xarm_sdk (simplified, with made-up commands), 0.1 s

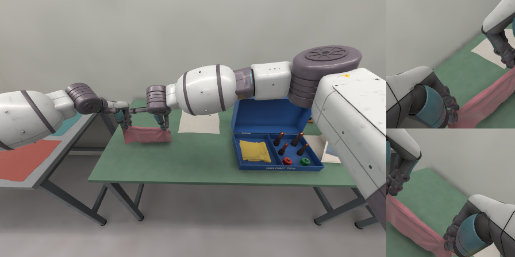R 736 149 148, 0 -1 -100, 100 9 0, 0, tips 20 48 154, 29 62 155, 6 60 155. L 744 337 150, 1 0 -100, -99 16 -1, 0, tips 22 -47 154, 33 -62 155, 6 -60 155. Base. Head 0 44. Camera 198 0 646, 72 0 -69, 0 -100 0
right.set_servo_cartesian([735.9, 148.6, 148.0, -179.9, 0.5, 95.4])
right.set_gripper_position(0)
right.move_thumb(20.4, 48.0, 153.6)
right.move_index(29.4, 62.2, 154.7)
right.move_middle(5.6, 60.1, 154.7)
left.set_servo_cartesian([743.7, 337.3, 149.8, -179.6, 0.0, -99.0])
left.set_gripper_position(0)
left.move_thumb(22.4, -47.2, 153.6)
left.move_index(33.4, -61.8, 154.8)
left.move_middle(6.5, -59.8, 154.6)
base.move(0.0, 0.0, 0.0)
head.move(0.0, 44.0)

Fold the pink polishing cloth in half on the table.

right.set_servo_cartesian([742.9, 148.6, 154.0, -180.0, 0.5, 95.4])
right.set_gripper_position(3)
right.move_thumb(24.4, 74.1, 143.4)
right.move_index(28.9, 44.3, 147.5)
right.move_middle(6.6, 53.3, 150.8)
left.set_servo_cartesian([750.8, 337.3, 156.8, -179.5, 0.0, -99.0])
left.set_gripper_position(4)
left.move_thumb(24.4, -72.5, 143.9)
left.move_index(28.7, -46.4, 148.1)
left.move_middle(6.7, -53.0, 150.8)
base.move(0.0, 0.1, 0.0)
